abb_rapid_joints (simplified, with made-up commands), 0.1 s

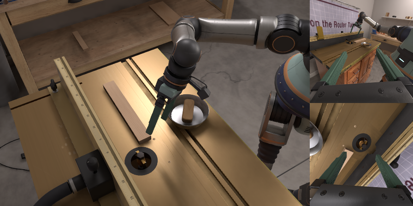R joints -3 85 25 106 -108 100 -66, 391 -538 145, 28 -25 -92, 91 -22 34, 80. L joints 47 35 -19 88 130 -87 136, 436 113 236, -20 -98 -7, -96 18 22, 80. Torso joints 356. Camera 909 -382 824, -64 -20 -74, -28 96 -2
T_ROB_R: MoveAbsJ [-2.8,84.7,25.4,105.6,-107.9,99.6,-65.8], v10, fine, tool0;
T_ROB_R: g_MoveTo 80.0;
T_ROB_L: MoveAbsJ [46.8,35.3,-19.4,88.3,130.4,-87.0,136.0], v10, fine, tool0;
T_ROB_L: g_MoveTo 80.0;
Set_torso [356.2];

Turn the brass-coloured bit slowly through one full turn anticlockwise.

Stop;
